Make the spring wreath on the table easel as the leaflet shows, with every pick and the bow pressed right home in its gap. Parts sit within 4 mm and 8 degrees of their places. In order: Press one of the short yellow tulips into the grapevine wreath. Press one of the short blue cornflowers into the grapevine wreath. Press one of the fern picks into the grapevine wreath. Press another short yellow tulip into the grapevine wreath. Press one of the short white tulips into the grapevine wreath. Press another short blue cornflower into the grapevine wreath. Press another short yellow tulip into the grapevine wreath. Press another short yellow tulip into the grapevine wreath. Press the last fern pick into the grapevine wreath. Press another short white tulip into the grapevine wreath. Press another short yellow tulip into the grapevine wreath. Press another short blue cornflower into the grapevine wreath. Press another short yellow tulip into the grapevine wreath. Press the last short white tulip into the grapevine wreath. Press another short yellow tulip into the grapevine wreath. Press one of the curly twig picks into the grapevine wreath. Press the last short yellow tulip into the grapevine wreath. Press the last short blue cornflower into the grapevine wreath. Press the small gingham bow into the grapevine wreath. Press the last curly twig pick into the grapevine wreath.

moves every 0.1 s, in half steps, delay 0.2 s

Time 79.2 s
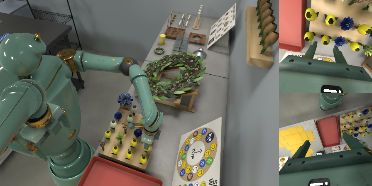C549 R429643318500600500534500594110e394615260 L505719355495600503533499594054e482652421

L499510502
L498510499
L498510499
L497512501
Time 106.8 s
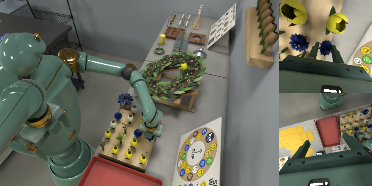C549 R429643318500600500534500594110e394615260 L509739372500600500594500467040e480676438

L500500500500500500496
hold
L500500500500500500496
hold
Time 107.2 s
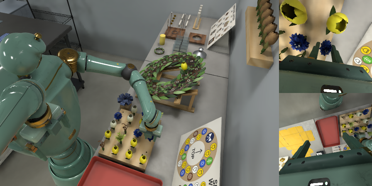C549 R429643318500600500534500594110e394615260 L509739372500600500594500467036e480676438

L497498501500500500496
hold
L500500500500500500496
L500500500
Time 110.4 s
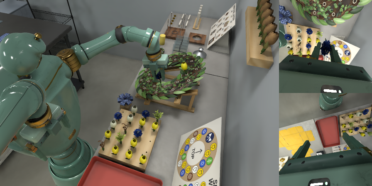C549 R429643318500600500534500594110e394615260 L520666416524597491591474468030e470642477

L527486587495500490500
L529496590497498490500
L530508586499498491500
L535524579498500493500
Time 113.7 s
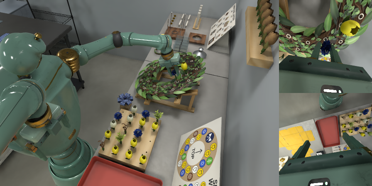C549 R429643318500600500534500594110e394615260 L546694450537591484586459470030e461658489

L503510497
L503514497
L504514500
L504514500
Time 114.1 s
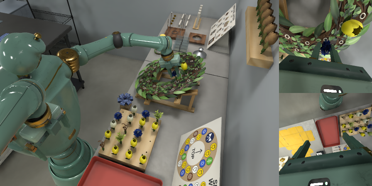C549 R429643318500600500534500594110e394615260 L547696450538591484586459470030e462658489

L506516500500500500500
L507518498
L507520498
L507518498500500500497
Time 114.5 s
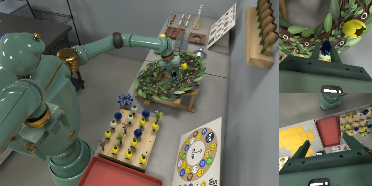C549 R429643318500600500534500594110e394615260 L548697449538591484586459470030e462659488

L507516498
L507514498
L505512498
hold
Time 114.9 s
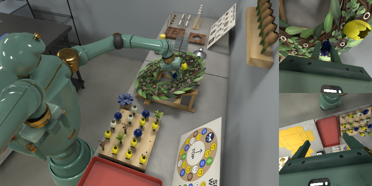C549 R429643318500600500534500594110e394615260 L549700449538591484586459470030e462660488

hold
hold
hold
L503510499
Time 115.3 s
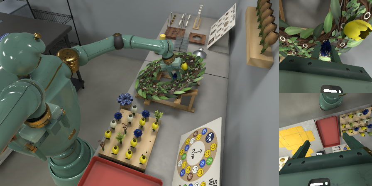C549 R429643318500600500534500594110e394615260 L549700449539591484586458470030e463660487

L504514500
L504516500
L505516498
L505518498
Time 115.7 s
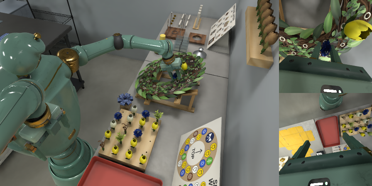C549 R429643318500600500534500594110e394615260 L549700449539591484586458470030e463660487

Le504496495
hold
hold
hold
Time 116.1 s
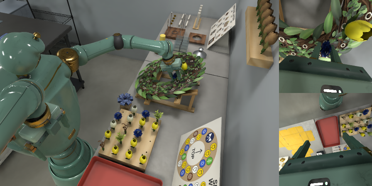C549 R428643318500600500534500594110e394614260 L549701449539591485586458470030e463660487

hold
L500502500
L498498499
L498494499
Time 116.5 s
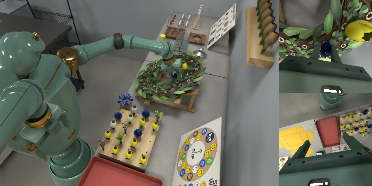C549 R429643318500600500534500594110e394614260 L550702449538591485586459470030e463660487

L496492500
L495490502
L495492502
hold
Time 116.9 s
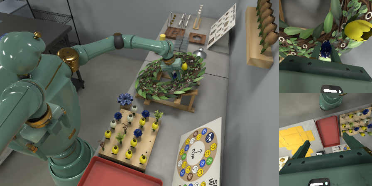C549 R429643318500600500534500594110e394614260 L549701449538591484586459470030e463660487

L498498499
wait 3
L500498500500500500493
hold
hold
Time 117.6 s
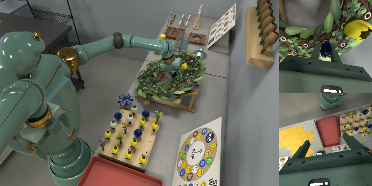C549 R429643318500600500534500594110e394614260 L549700449538591484586459470030e462659488

hold
hold
L497500501499500502504
hold
hold
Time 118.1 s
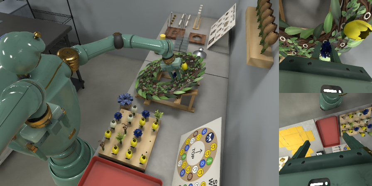C549 R429643318500600500534500594110e394614260 L549700449538591484586459470028e462659488

hold
L500502500
L503504499
L503504499
hold
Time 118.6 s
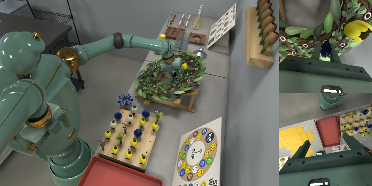C549 R429643318500600500534500594110e394614260 L549700449538591484586459470027e462659487

L500500500500500500504
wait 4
L500502500
L500504500
L500504500
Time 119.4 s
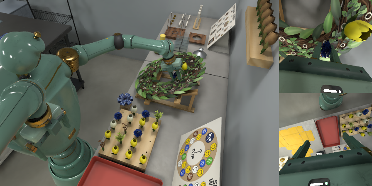C549 R429643318500600500534500594110e394614260 L550701449538591484586459470027e463659487

hold
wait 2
L500502500
L501504498
hold
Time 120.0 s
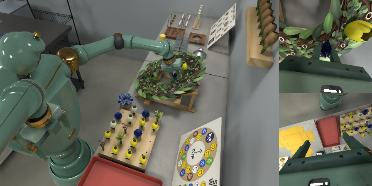C549 R429643318500600500534500594110e394614260 L550701449538591484586459470027e463660487

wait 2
L503506499
L503508499
L503508499
hold
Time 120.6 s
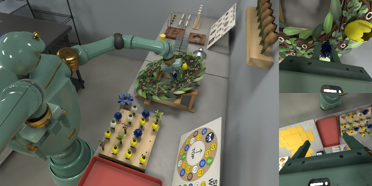C549 R429643318500600500534500594110e394614260 L550702449538591484586459470027e463660486

hold
L503510499
L503512499
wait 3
L505514498
L505516498
hold
L505516498499500502504
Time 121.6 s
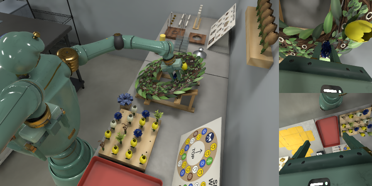C549 R429643318500600500534500594110e394614260 L550702449538591484586459470026e463660486

hold
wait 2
L505516498
hold
hold
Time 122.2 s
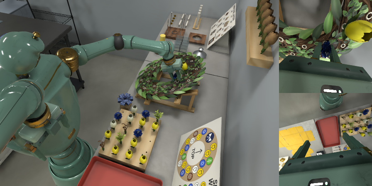C549 R428643318500600500534500594110e394614260 L550702449538591484586459470026e463660486

L503510499
L501504498
L498494499
L494486500
L489474502
L486468503
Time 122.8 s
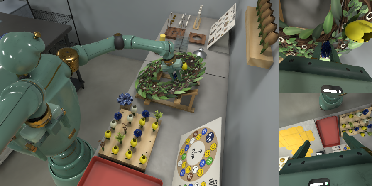C549 R429643318500600500534500594110e394614260 L550702449538591485586459470026e463660486

L487468501
L487472501
L489474502
L490478505
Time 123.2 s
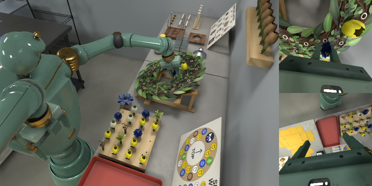C549 R429643318500600500534500594110e394614260 L548696449538591484586459470026e462658488

L492484504
L495490502
hold
hold
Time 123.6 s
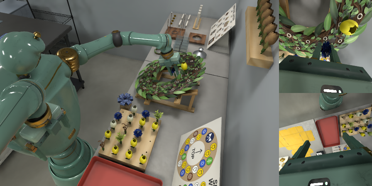C549 R429643318500600500534500594110e394614260 L546692450538591484586459470026e461657489

hold
L500502500501500498500
L501506498502500494500
L503508499502500494500
L503510499501498496500
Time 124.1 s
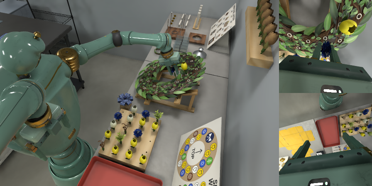C549 R429643318500600500534500594110e394614260 L546692450538591484586459470026e461657489

L503510499
L503510499
L504510501
L503510499
